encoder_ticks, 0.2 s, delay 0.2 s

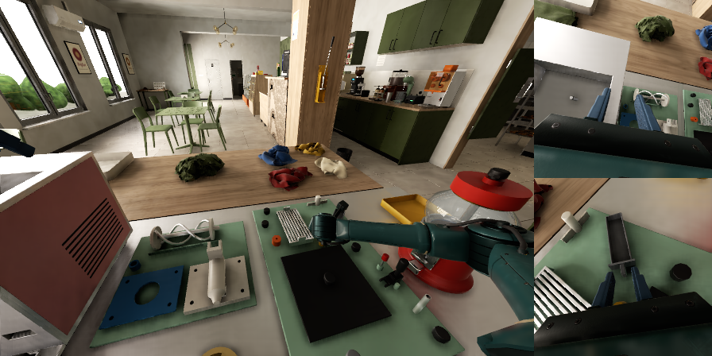R joints 64 52 -88 105 -155 87 107, 522 -338 40, 51 -50 -70, -71 -71 -1, 30. L joints 147 68 -120 100 -86 76 30, 510 380 412, 64 0 -77, 0 -100 0, 43. Torso joints 378. Base. Camera 118 -18 531, 85 -18 -50, -20 -98 0
2778,2641,1044,3243,285,3038,3266,30,3725,2820,686,3189,1072,2911,2388,43,378,0,0,2048

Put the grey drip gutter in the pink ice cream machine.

2767,2634,1041,3205,275,3004,3262,30,3725,2820,686,3189,1072,2911,2388,43,378,0,0,2048
